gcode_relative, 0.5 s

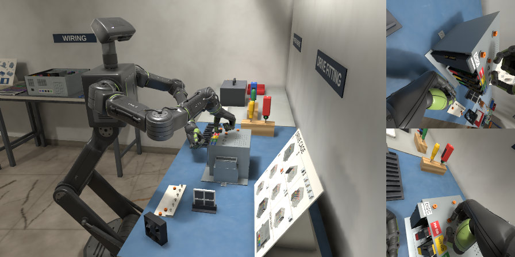R 531 -84 165, 0 2 -100, 86 52 1, 8, tips 18 31 106, 18 63 108, 6 43 74, -10 40 66, -21 39 60. L 408 -62 111, -1 -100 4, -53 4 85, 0, tips 15 -44 124, 22 -54 126, 4 -51 125, -13 -51 121, -28 -53 109. Base. Camera 457 -1319 676, -5 93 -37, 100 4 -3

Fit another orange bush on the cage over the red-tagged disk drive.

T1 G91 G1 X-2.9 Y0.0 Z-4.1 A0.0 B0.0 C0.0 S7.6
